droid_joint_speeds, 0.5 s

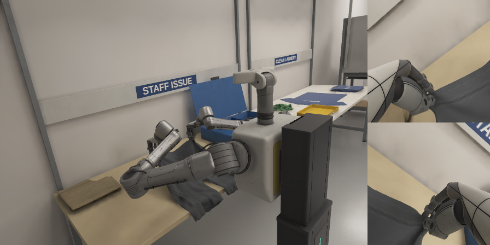R joints 56 45 -46 119 33 -94 68, 676 -148 983, 14 0 -99, 99 -1 14, 0, tips 18 48 131, 25 62 135, 6 60 134, -11 57 131. L joints 58 46 -49 119 34 -92 69, 676 142 983, 14 0 -99, -99 1 -14, 0, tips 18 -49 132, 25 -61 136, 6 -59 135, -11 -55 132. Torso joints 658. Base. Camera -432 830 1549, 74 -61 -29, -66 -74 -11

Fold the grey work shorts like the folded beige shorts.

[0.18, -0.17, -0.04, -0.69, 0.08, 0.32, -0.30, 1.00, 0.000, 0.000, 0.000, 0.000, 0.000, 0.000, 0.000, 0.000, 0.000, 0.000, 0.000, 0.000, 0.16, -0.18, -0.03, -0.69, 0.08, 0.33, -0.30, 1.00, 0.000, 0.000, 0.000, 0.000, 0.000, 0.000, 0.000, 0.000, 0.000, 0.000, 0.000, 0.000, 0.000, 0.000, 0.000, 0.000]
